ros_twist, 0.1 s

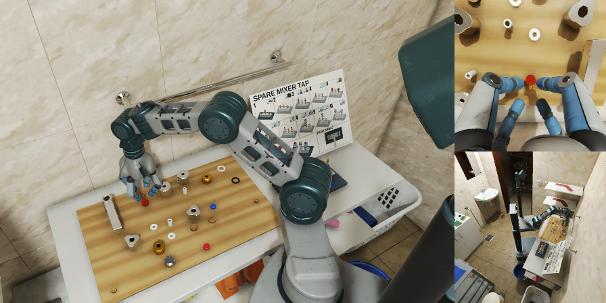R 631 -75 79, 0 0 -100, 98 22 0, 38, tips 0 -28 157, 29 0 157, 0 29 158, -28 0 157. Base. Camera 55 463 916, 34 -66 -67, -88 -47 2

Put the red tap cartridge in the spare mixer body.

twist: {linear: {x: -0.003, y: 0.005, z: -0.048}, angular: {x: 0.00, y: 0.00, z: 0.00}}
gripper: {position: 0.038}
thumb: {thumb_x: 0.000, thumb_y: 0.000, thumb_z: 0.000}
index: {index_x: 0.000, index_y: 0.000, index_z: 0.000}
middle: {middle_x: 0.000, middle_y: 0.000, middle_z: 0.000}
ring: {ring_x: 0.000, ring_y: 0.000, ring_z: 0.000}
cmd_vel: {linear: {x: 0.000, y: 0.000}, angular: {z: 0.00}}
